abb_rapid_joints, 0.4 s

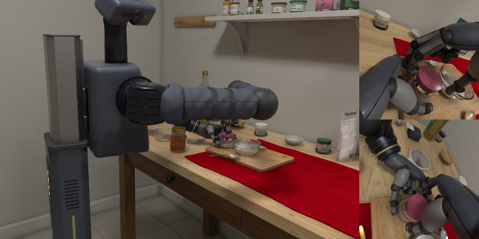R joints 88 15 -91 87 84 -52 8, 536 101 842, -1 0 -100, 41 91 0, 74, tips 15 4 124, 24 89 125, 6 96 125, -10 40 65, -22 39 58. L joints 57 60 -85 115 -6 -18 151, 541 106 802, 19 -89 -42, -98 -21 1, 73, tips 15 -4 124, 24 -94 125, 6 -90 125, -10 -40 64, -21 -39 57. Torso joints 555. Base. Camera -241 -1083 1230, 42 88 -23, 91 -43 2
T_ROB_R: MoveAbsJ [88.0,14.7,-90.5,86.8,83.8,-52.2,8.2], vmax, fine, tool0;
T_ROB_R: g_MoveTo 73.5;
T_ROB_R: Set_thumb [14.6,4.0,124.3];
T_ROB_R: Set_index [23.7,89.3,125.4];
T_ROB_R: Set_middle [5.6,95.8,124.7];
T_ROB_R: Set_ring [-9.6,40.1,65.5];
T_ROB_R: Set_little [-21.7,39.3,58.4];
T_ROB_L: MoveAbsJ [56.8,60.4,-84.9,114.6,-5.6,-18.4,150.8], vmax, fine, tool0;
T_ROB_L: g_MoveTo 73.3;
T_ROB_L: Set_thumb [15.2,-3.8,124.3];
T_ROB_L: Set_index [23.7,-94.4,124.5];
T_ROB_L: Set_middle [6.2,-89.8,125.4];
T_ROB_L: Set_ring [-9.8,-40.4,63.8];
T_ROB_L: Set_little [-21.1,-39.2,57.5];
Set_torso [554.9];
Set_base [0.0,0.0,0.0];

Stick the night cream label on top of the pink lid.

T_ROB_R: MoveAbsJ [90.2,16.7,-88.6,90.2,81.6,-52.6,16.6], vmax, fine, tool0;
T_ROB_R: g_MoveTo 73.4;
T_ROB_R: Set_thumb [14.5,3.6,124.3];
T_ROB_R: Set_index [24.4,89.4,125.3];
T_ROB_R: Set_middle [6.3,94.2,125.4];
T_ROB_R: Set_ring [-9.7,40.2,65.6];
T_ROB_R: Set_little [-21.6,39.3,59.5];
T_ROB_L: MoveAbsJ [57.2,61.3,-85.1,115.2,-5.2,-18.1,150.4], vmax, fine, tool0;
T_ROB_L: g_MoveTo 71.1;
T_ROB_L: Set_thumb [15.2,-3.9,124.3];
T_ROB_L: Set_index [23.7,-90.4,125.6];
T_ROB_L: Set_middle [6.0,-90.1,125.4];
T_ROB_L: Set_ring [-9.9,-40.4,65.8];
T_ROB_L: Set_little [-21.2,-39.1,59.4];
